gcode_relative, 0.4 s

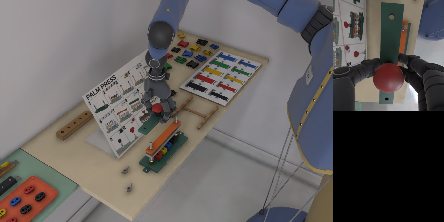R 676 -104 181, -1 0 -100, -85 52 1, 30, tips 0 -26 176, 15 26 178, -15 26 178. Camera 603 997 1156, 3 -76 -65, -100 -3 0

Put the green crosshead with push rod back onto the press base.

G91 G1 X1.2 Y1.5 Z0.8 A0.0 B-0.2 C-0.6 S14.8
